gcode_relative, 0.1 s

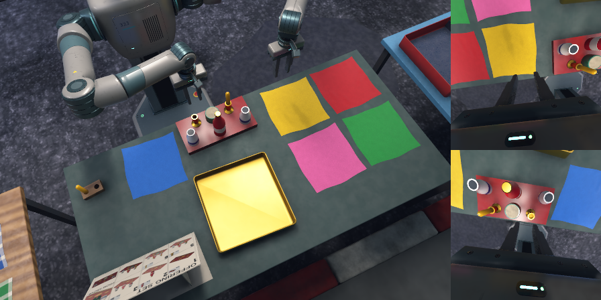R 440 85 210, 1 1 -100, 0 -100 -1, 36. L 484 459 227, 1 0 -100, 0 -100 0, 44. Base. Camera 1146 -39 1274, -38 13 -92, 41 91 -4

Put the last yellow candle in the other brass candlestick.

T1 G91 G1 X1.1 Y-20.5 Z-1.9
